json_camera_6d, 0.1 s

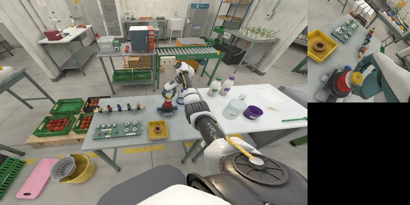R 116 -45 788, 0 70 72, -99 9 -9, 37, tips 15 21 124, 23 73 125, 6 73 125, -10 40 66, -21 39 59. Base. Head -22 46. Camera 685, 0 -69 -72
{"arm": {"position": [0.116, -0.045, 0.788], "rotation": [0.126, 0.711, -0.692, -0.992, 0.090, -0.088], "gripper": 0.037, "thumb": [0.015, 0.021, 0.124], "index": [0.023, 0.073, 0.125], "middle": [0.006, 0.073, 0.125], "ring": [-0.010, 0.040, 0.066], "little": [-0.021, 0.039, 0.059]}, "base": [0.000, 0.000, 0.000], "head": [-0.385, 0.804]}

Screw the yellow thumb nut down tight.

{"arm": {"position": [0.116, -0.045, 0.788], "rotation": [0.120, 0.711, -0.693, -0.993, 0.086, -0.084], "gripper": 0.028, "thumb": [0.015, 0.026, 0.124], "index": [0.023, 0.068, 0.125], "middle": [0.006, 0.068, 0.125], "ring": [-0.010, 0.040, 0.065], "little": [-0.021, 0.039, 0.058]}, "base": [0.000, 0.000, 0.000], "head": [-0.384, 0.804]}
